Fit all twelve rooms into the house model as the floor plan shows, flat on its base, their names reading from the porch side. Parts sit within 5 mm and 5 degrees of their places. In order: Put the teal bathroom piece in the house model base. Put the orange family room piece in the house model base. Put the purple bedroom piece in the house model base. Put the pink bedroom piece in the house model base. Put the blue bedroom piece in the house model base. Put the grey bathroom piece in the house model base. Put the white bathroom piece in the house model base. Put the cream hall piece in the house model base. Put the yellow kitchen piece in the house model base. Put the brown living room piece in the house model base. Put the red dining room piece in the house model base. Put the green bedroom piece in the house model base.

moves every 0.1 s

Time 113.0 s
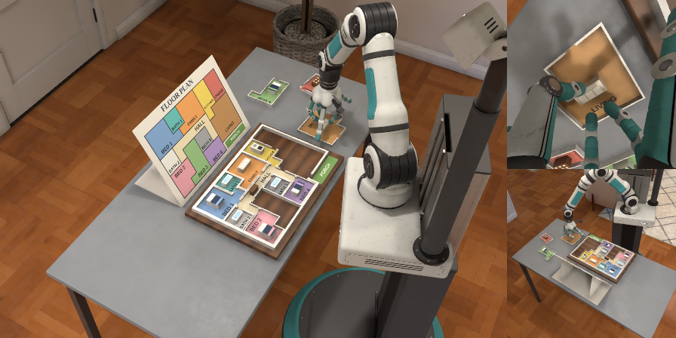C549 R560867633500600499417500555037t500474646i613463629m515521647r484522647l387463629e574726570

R501517499t500501500i500501500m499499500r501498500l500501500
R500512499t500502500m499498500r501498500
R500508499t500503499i497501502m498497499r502497499l502500501
R500505499t500499501i501499499m500501501r500500501l499499499
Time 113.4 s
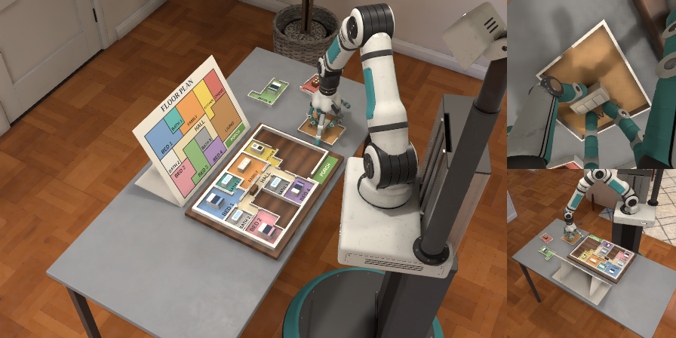C549 R560873633500600500417500555030t500477645i611465631m513518646r486519646l389464630e573729573

Rm501501501r500500501
Ri501499499
Ri500500499
hold
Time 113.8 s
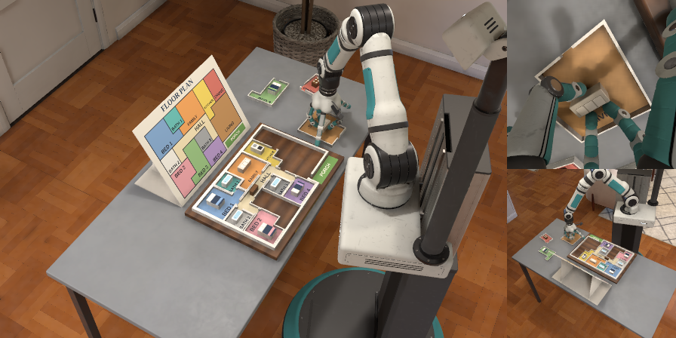C549 R560873633500600500417500555033t500475647i612464630m515520647r485520647l387463629e573730573

Ri501500499
Rt500503500m498497500r502497500
Rt500505500m496496500r504495500
Rt500505500m496495500
Rt500505500m496495500r504495500
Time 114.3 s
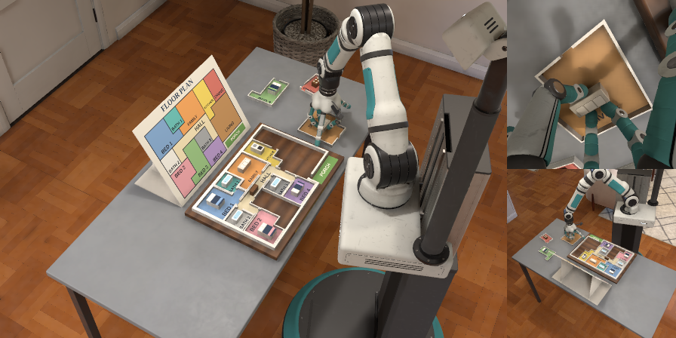C549 R560873633500600500417500555025t500479647i613463629m512517647r488517647l387463629e573730573

hold
Rt500504498i499500501m498497498r502496498l501500501
Rt500507495i496501503m496494495r504494495l504501503
Rt500510494i494502505m495492494r505492494l507502506
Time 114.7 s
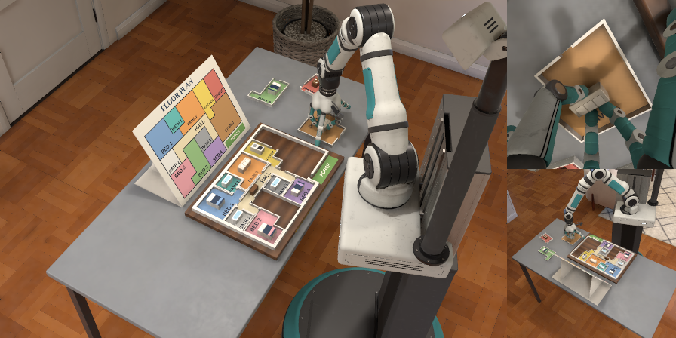C549 R560873633500600500417500555022t500480647i612464630m511515647r489515647l388463630e573730573

R500498499i494502505
R500494499t500510495i494502505m496493496r504493496l506502505
R500488499i494502505l506502505
R500480498501501500500i494502505m497493497l506502505
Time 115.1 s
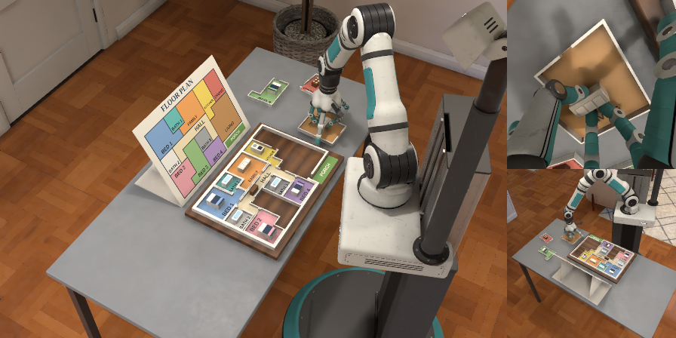C549 R560870633500600500417500555021t500480646i606466635m510515646r490515646l396466637e573728572

R499474497501505500500i494502504l506502504
R497472494500512500500i494502504l505502504
R495473490500519500500i494502504r503492497l503501502
R493478486500527500500i494502504l503501502
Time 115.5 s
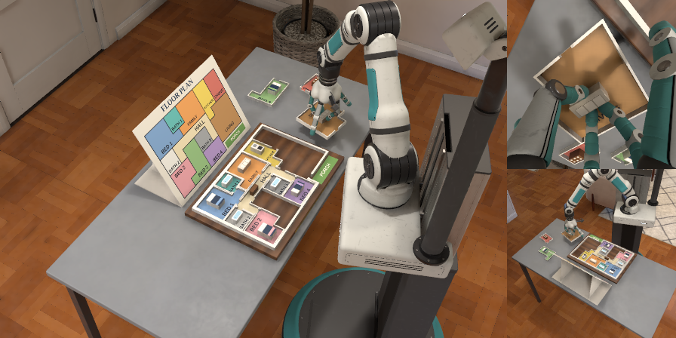C549 R558859630500600501431500572021t500480646i599468640m510515647r490515646l401468641e574722564

R491485483499533500500i494502504m497492496l500500499
R490491482499535500500i493502504r503492496
R490495482500536500500i493502503
R490498481500537500500
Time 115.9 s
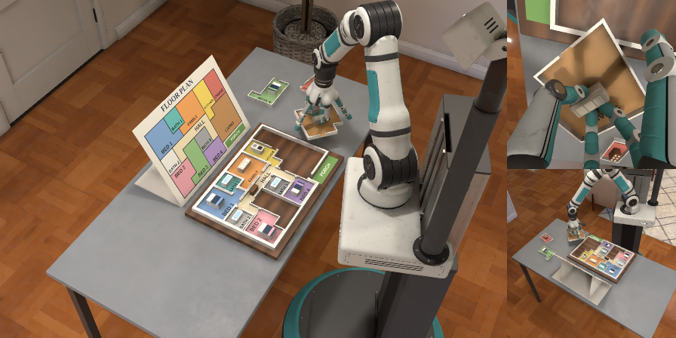C549 R554856623500600500471500596021t500480646i592470644m510514646r490514647l405469643e573718558

R491499482500537500500
R491499482500537500500
R490499482500537500500
R490499482500537500500
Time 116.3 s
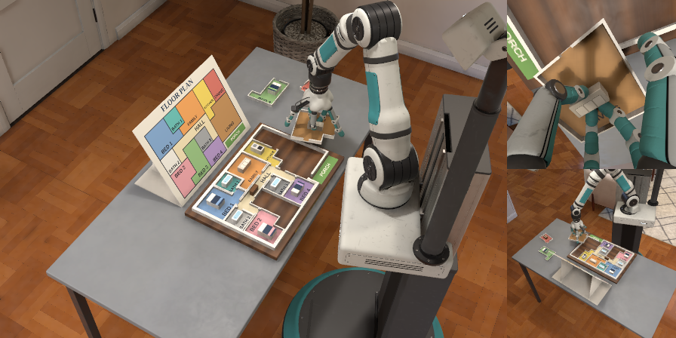C549 R550856616501600500526500596021t500480646i589471644m510514646r490514647l405469643e572716554

R490499481500537500500
R490498482500537500500i500500501m498492496r502492496
R491499482500537500500
R491499482500537500500
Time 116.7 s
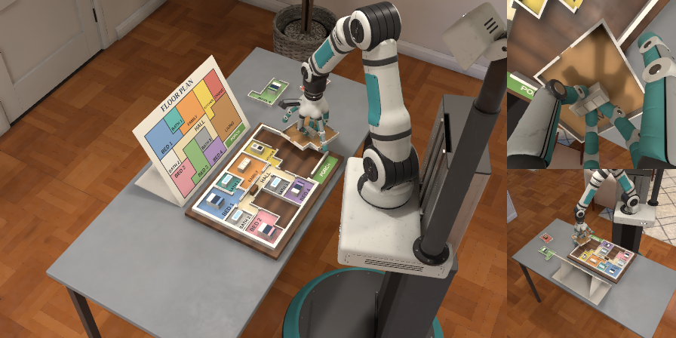C549 R545856607501600500578499562021t500480646i590471645m510514646r490514647l405469643e570714550

R490499482500537500500
R490499481500537500500
R491499482500537500500
R491499482500537500500
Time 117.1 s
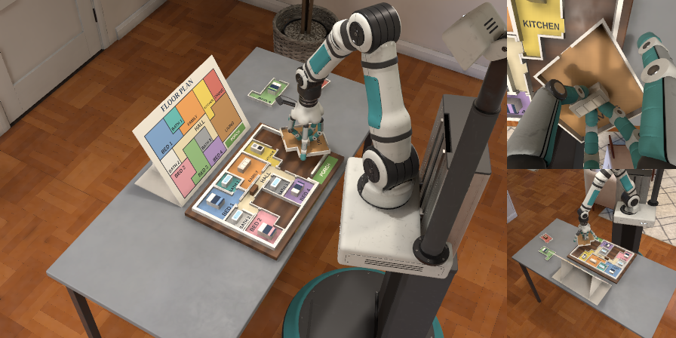C549 R540856599501600499599499511021t500480646i589471645m510514646r490514647l405469643e569712546

R490500482500537499500
R490502482500536499500r501491496
R492504484500532500500
R494508488500526500500
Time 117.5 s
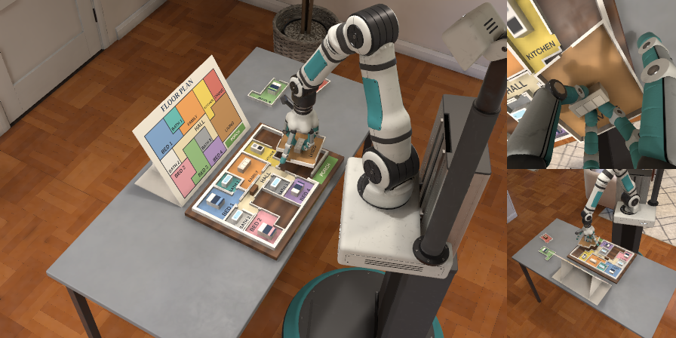C549 R536858592501600499592498461021t500480646i589471645m510514646r489514647l405469643e567712543

R496511491500518500500
R498512495500510500500
R499509498
R500504499500501500500
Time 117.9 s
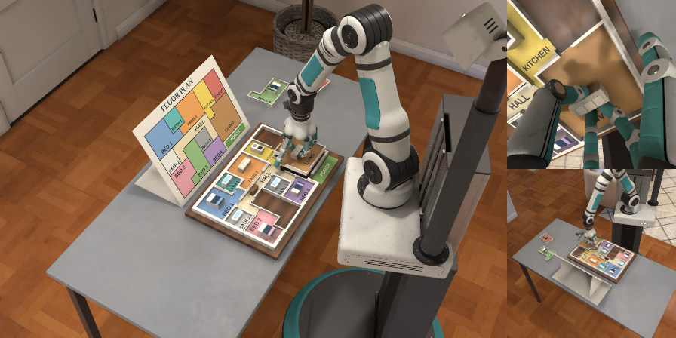C549 R535862590502600499586498450021t500480646i589471645m510514646r489514647l405469643e564713546

hold
hold
R501500500501500501500
R502502500502499501500t500511495m499492497
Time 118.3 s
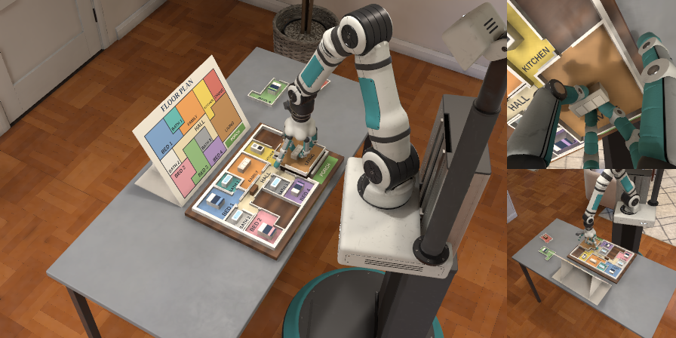C549 R535863590501600499586499449021t500480646i589471645m510514646r489514647l405469643e564714546

R502503499503499501500
R501504499
R501504499
R501504500
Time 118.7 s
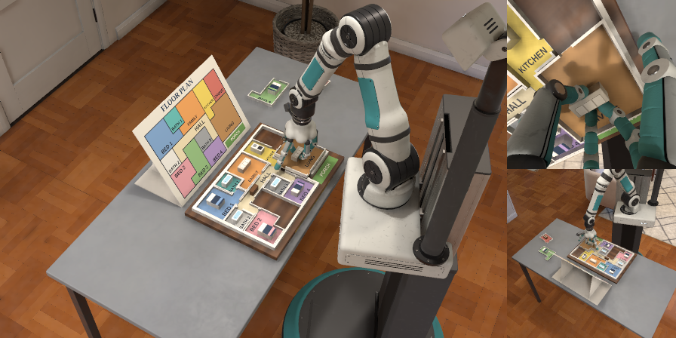C549 R535865590500600502587501450021t500480647i589471645m510514647r489514647l405469643e564714547

R501504500
R501504500
R501504499
R501504499
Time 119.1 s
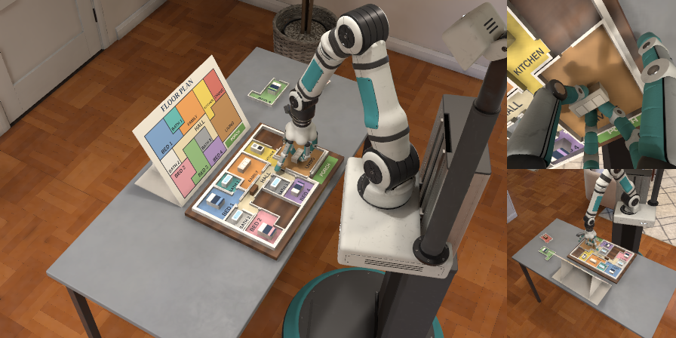C549 R536867590500600502586501450021t500480647i589471645m510514647r489514647l405469643e563715548

R501504499
R501505500
R501504500
hold
R501499500
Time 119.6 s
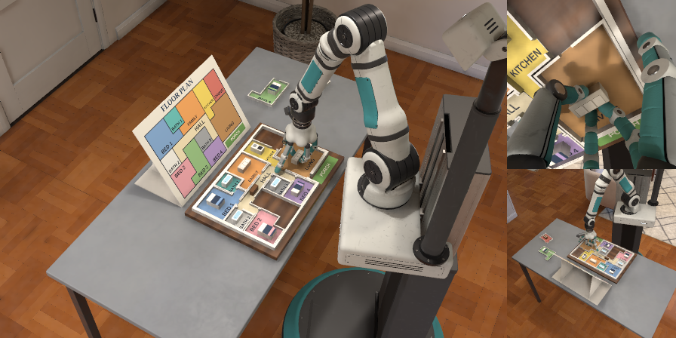C549 R536869590500600502586501450021t500480647i589471645m510514646r489514646l405469643e562716550

Rt500511494m500492496r500492496
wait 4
Rt500506498m500496499r500496499l498499499
R501498499t500500501m500499500r500499500l499500500
Rt500499500m500501500r500501500
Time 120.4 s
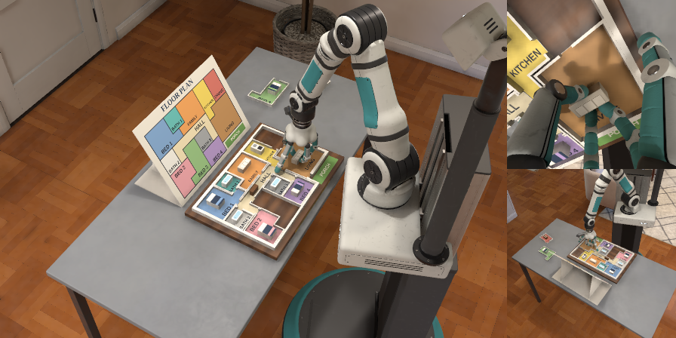C549 R536868590500600502586501450022t500479647i589471645m511515647r489515647l405469643e562716549

Rm501501499r499501499
Rt500500499
Rt500499499i502500499m502501500r498501500l498499499
R500496499t500496499i504499498m503504500r497504500l496498497
R500491500
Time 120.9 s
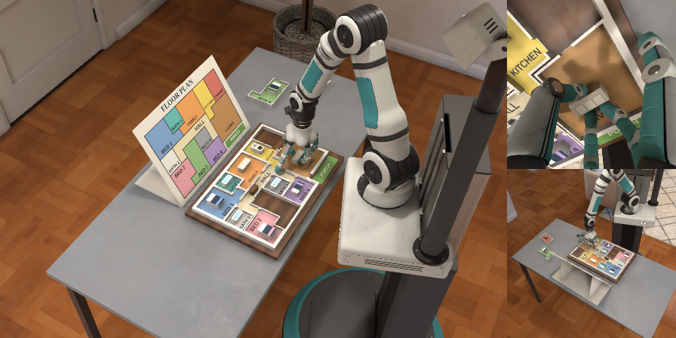C549 R536868590500600502586501450026t500477647i590471645m512516646r488516646l405469644e562715549

R501486501t500498500i507498496l494498496
R502483505i513496492m501502501r499502501l490497493
R504483514500501500500i513496492l490497492
R506486526t500501500i512496491l493498495
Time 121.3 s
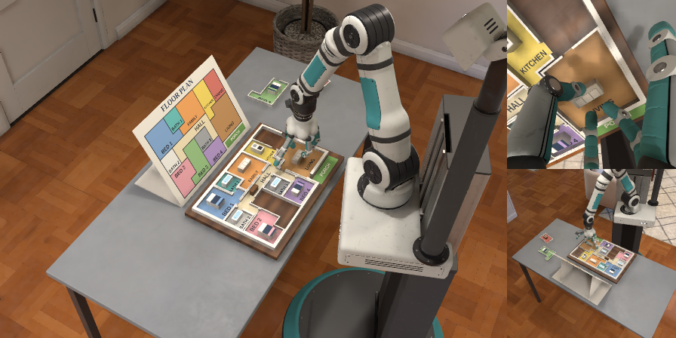C549 R536861593500600502586501449034t500474646i602467638m514520647r485520647l396466637e566713546

R508491539499502500500i509497492l496499497
R510495549499503500500i507498494l496499497
R512498555500503500500l495499496
R513499557500503500500i503499498l496499496
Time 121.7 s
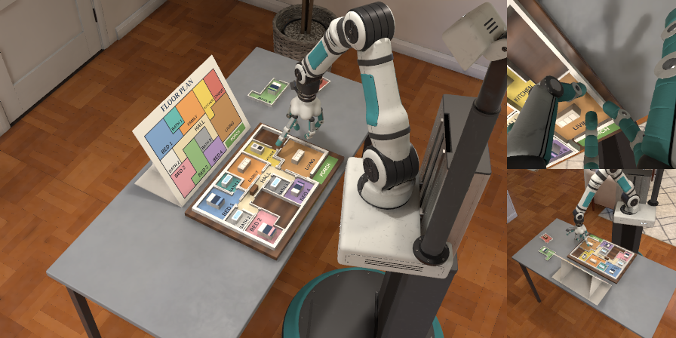C549 R541859613500600501584500446033t500475646i612464630m514520647r485520647l392465633e567717554

R513500557500503500500l496499496
R512500557501503500500l496499497
R512499557501503500500
R512499557501503500500i501499499
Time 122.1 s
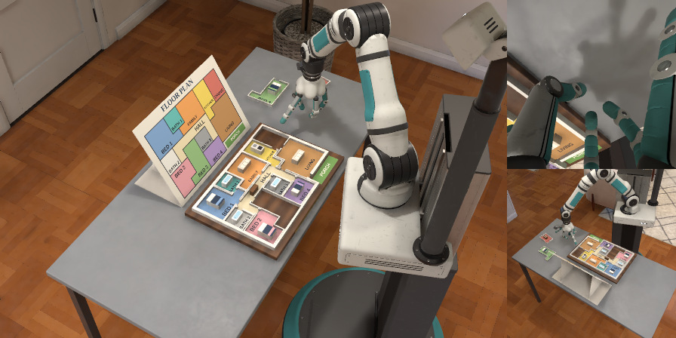C549 R546859638500600500582500442033t500475646i612464630m514520647r485520647l389464631e569726568

R513499557501503500500
R513499556501503500500
R512499556500503500500
R512499556500503500500
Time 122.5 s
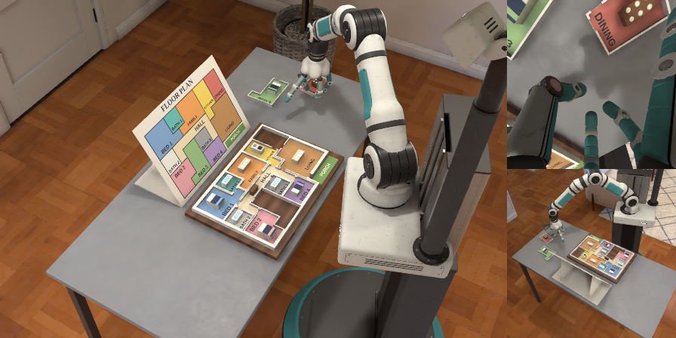C549 R552859664500600500579500439033t500475646i613463629m514520647r485520647l387464629e571739581

R512499553501503500500
R511499550501503500500
R509499542501502500500
R507499532501502500500
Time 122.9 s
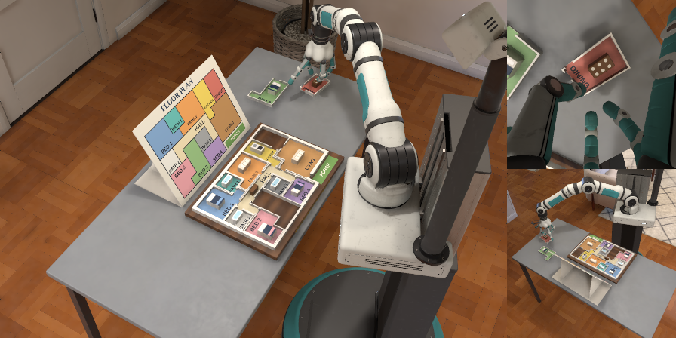C549 R557859685500600499577499436033t500475646i613463629m514520647r485520647l387464629e573758593

R504498518
R502498508
hold
hold
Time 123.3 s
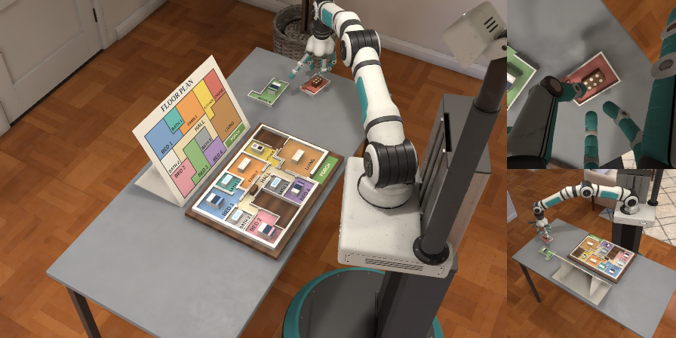C549 R558859691500600500576500435033t500475646i613463629m514520647r485520647l387464629e573764595

hold
R500505499
R500511499
R500517499
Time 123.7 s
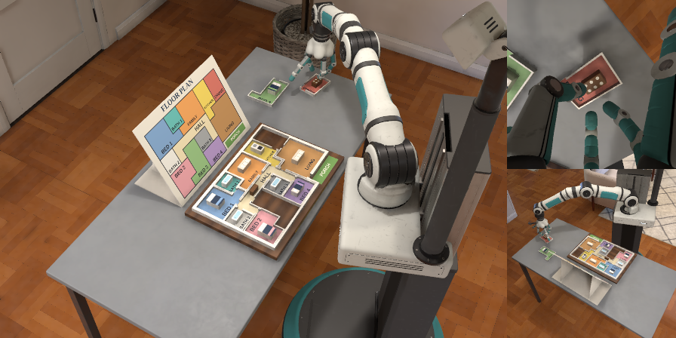C549 R558862691500600500576500435033t500475646i613463629m514520647r485520647l387464629e573766596

R500520499
R500520499
R500518499
R501513499
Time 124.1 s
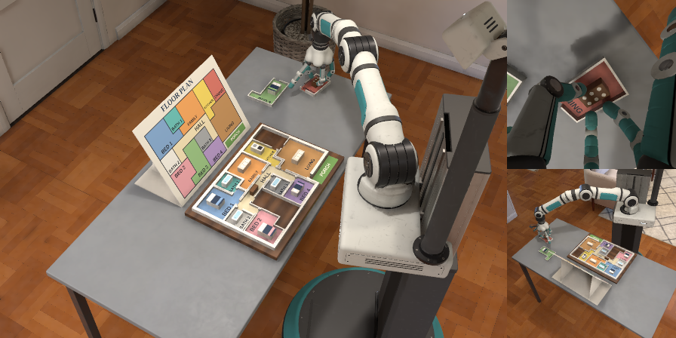C549 R557871691500600500576500435033t500475646i613463629m514520647r485520647l387464629e573771597

R501510499
R500505499
R500503499
hold
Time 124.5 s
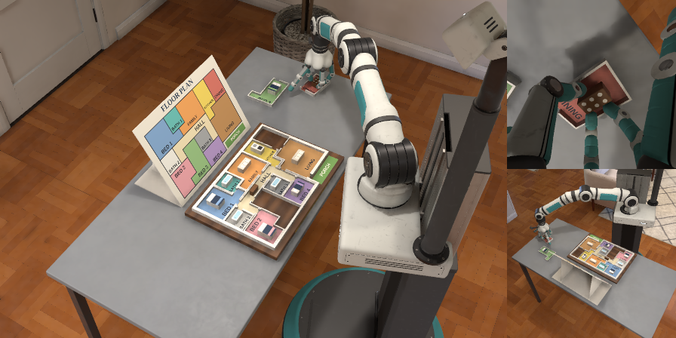C549 R557874691500600500576500435033t500475646i613463629m514520647r485520647l387464629e573773597

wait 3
Rt500501500m499498500r502498500
Rt500504500m497495500r503496500
Rr503496500
Rt500504501m497495500r503495500
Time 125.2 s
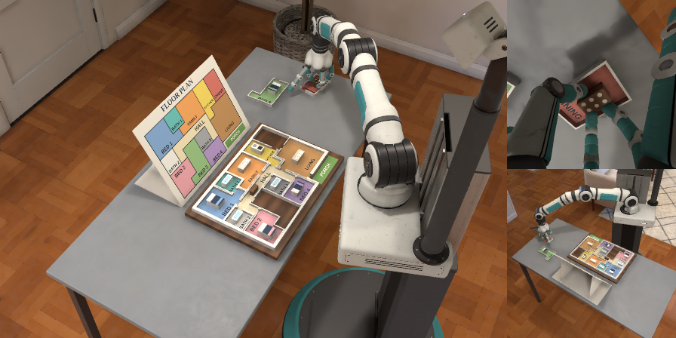C549 R557874691500600500576500435027t500478646i613463629m512517647r487517647l387464629e573773597

Rt500504500m496495499r504495499
Rt500499500m499499499r502497499
Rt500504498i499500501m498497498r502497498l501500501
Rt500508495i497501503m496494496r503495496l505501504
R500498499t500512494i493503506m495493496r504493496l506502505
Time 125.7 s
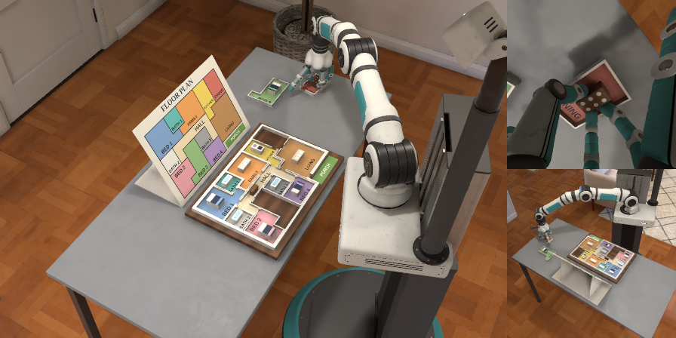C549 R557874691500600500576500435023t500479647i613463629m511515647r489515647l387464629e573773597

R501494499t500510495i493503507m496493496l506502505
R501489498i494502505l506502505
R500482497500499500500i494502505m497492496r504493496l506502505
R497476495500497500500i494502505l506502504
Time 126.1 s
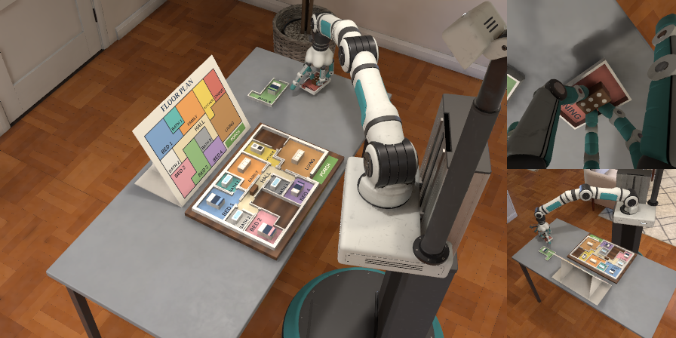C549 R557870691500600500576500435021t500480646i605466636m510515646r490515646l395466636e573770597

R493472487500492500500i494502504l506502504
R487472476500485500500i497501502r503493496l507502504
R480476464500478500500t500510495l507502504
R475482456500472500500i497501502m497493496l507502504
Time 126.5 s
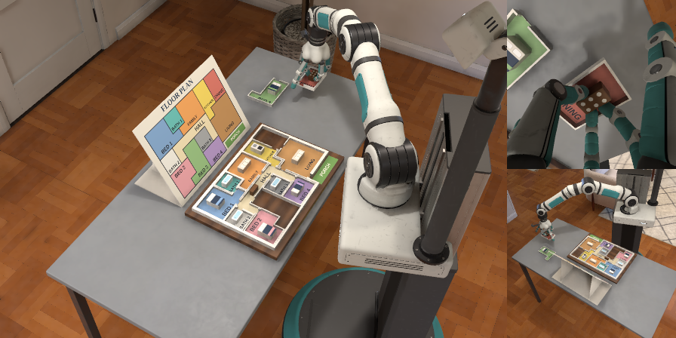C549 R552859681500600500588500453021t500480646i599468640m510514646r490515646l403469641e571753590

R472488452500469499500
R471493450500468499500r502493497l505502503
R471497449499467500500
R472499449499467500500
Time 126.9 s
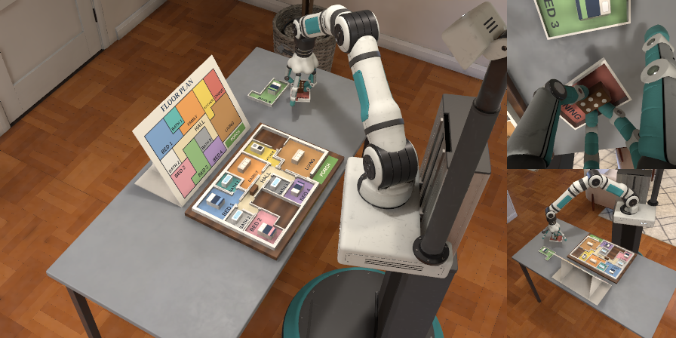C549 R539856660501600501600499500021t500480646i596469642m510514646r490514646l409471644e565737578

R471499449499468500500m498492497l502501501
R471499449499468500500
R471499449499467500500
R472499449499467500500
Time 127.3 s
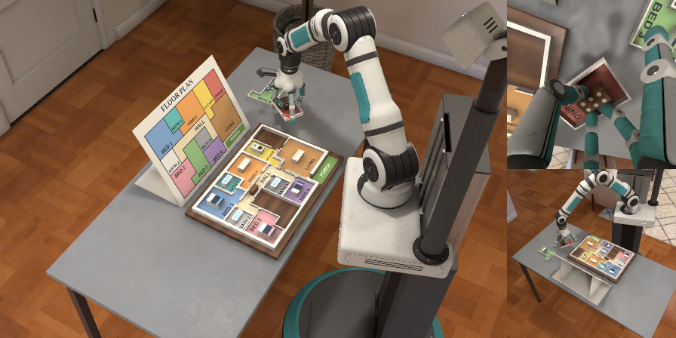C549 R526856638501600501588499548021t500480646i596469642m510514646r490514646l410471645e560728567

R472500450500469500500
R474503453500471500500
R479508462499476500500
R485512472499482500500
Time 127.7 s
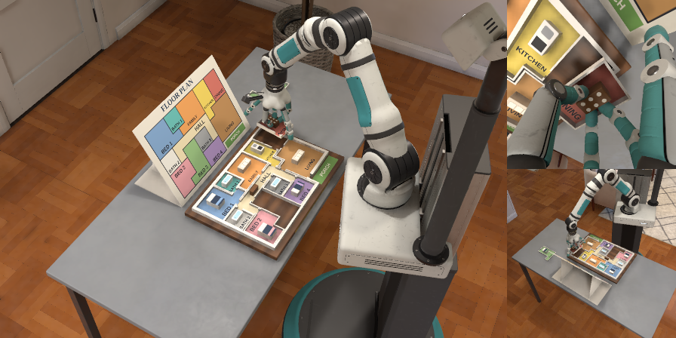C549 R515857620501600501563498578021t500480646i596469642m510514646r490514646l410471645e555724558

R491513484499489500500
R496511492m499492496r501492497
R500506497500499500500
hold
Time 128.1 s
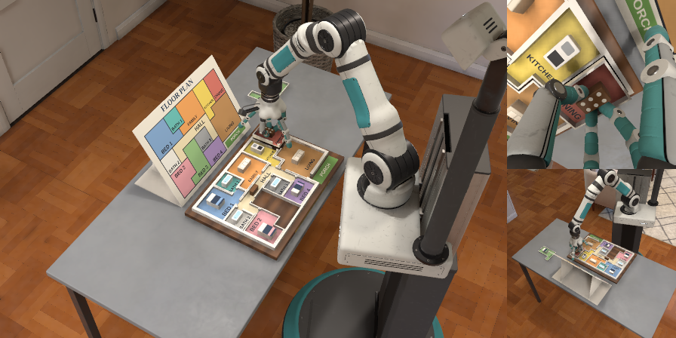C549 R512863614502600501551498586021t500480646i596469642m510514646r489514646l410471645e552725558

R501499500
hold
hold
R501500500499500501500
R502502501499501502500
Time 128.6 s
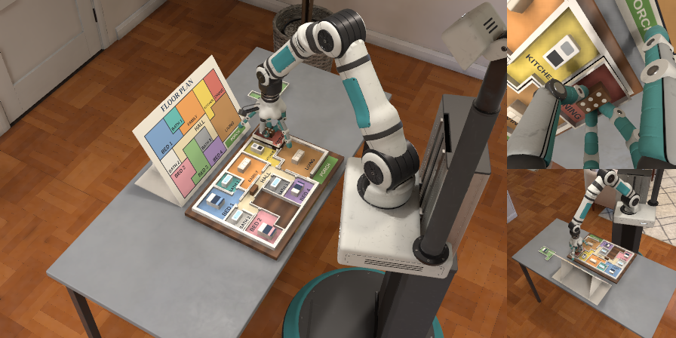C549 R512863614501600501551498586021t500480646i596469642m510514646r489514646l410471645e552725559

R502503501499501501500
R501504500
R501504499
R501503499
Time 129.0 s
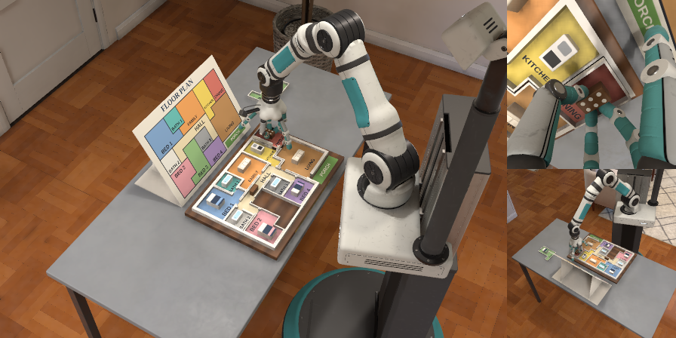C549 R512865615500600499552500586021t500480646i596469642m510514646r489514646l410471645e552727560

R501503500
R501504500
R501504500
R501504500m500492497
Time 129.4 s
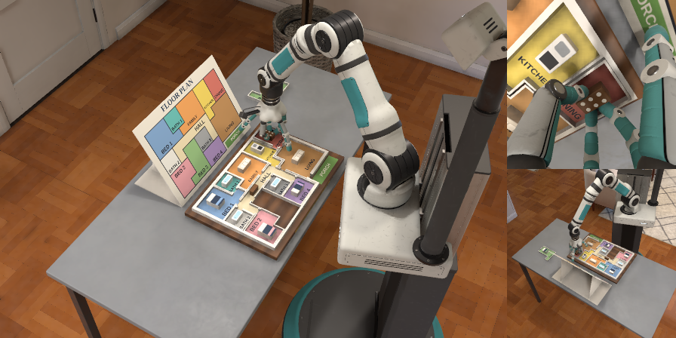C549 R512868615500600500552500586021t500480646i596469642m510514646r489514646l410471645e551728561

R501504499
R501504499
hold
hold
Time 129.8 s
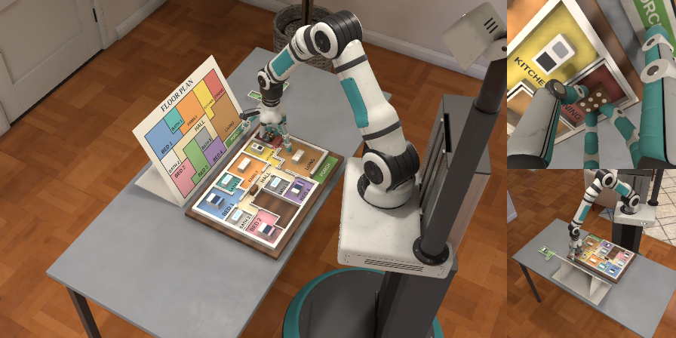C549 R512869615500600500552500586021t500480646i596469642m511514646r490514646l410471645e550729562

R501499499
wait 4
Rr500492496
R500499500t500505498m500496499r500496499
Rt500501500m500499500r500500501
Rt500499500m500501500r500501500
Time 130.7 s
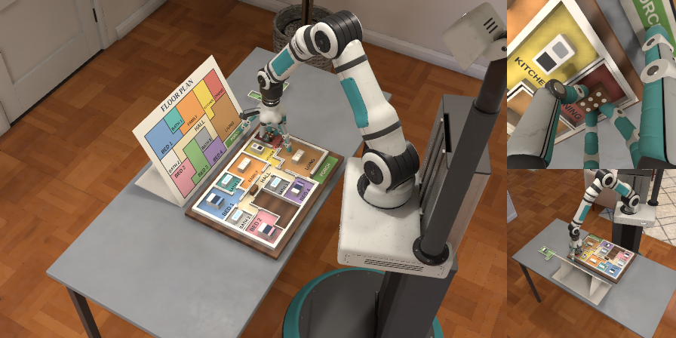C549 R512869615500600500552500586022t500479647i596469642m511515647r489515647l410471645e551728562

R501499499m501501500r499501500
Rt500499499
Rm502501500r499501500
R501496500t500495500i501500499m504504500r496504500l498499499
R501493500t500491500i508497494m506508500r494508500l488496494
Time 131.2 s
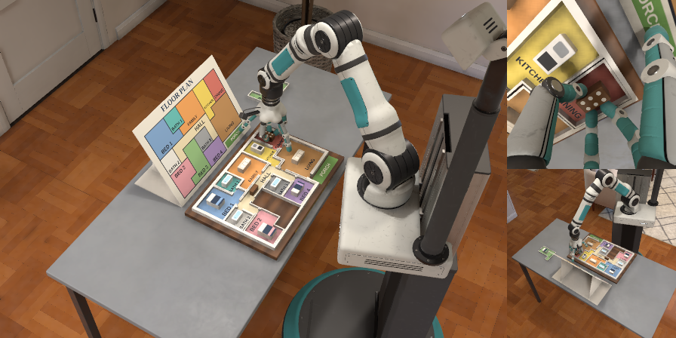C549 R512868615500600500552500586029t500475646i596469642m513517646r487518647l410471645e551728562

R501488500t500491500i512496491m506509500r493509500l487495492
R502484500500501500500t500495500i513496490l487496492
R507482505500505500500i510497492l490497492
R513484513500511500500l489497491
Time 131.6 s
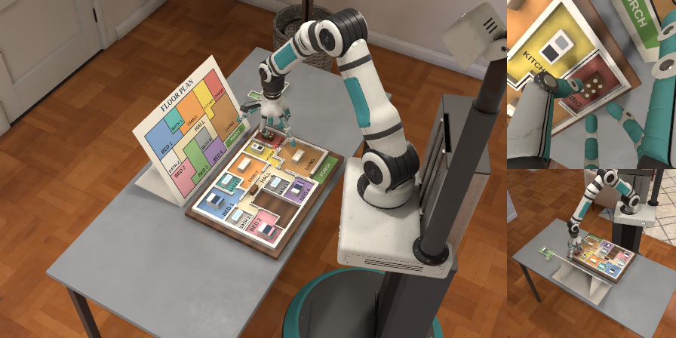C549 R514861617500600500556500583046t500469646i610464632m518525647r482525647l394466635e553725559

R518488524500519500500i504499497l492497493
R521492536500526500500
R519496544500530500500
R512499549501532500500
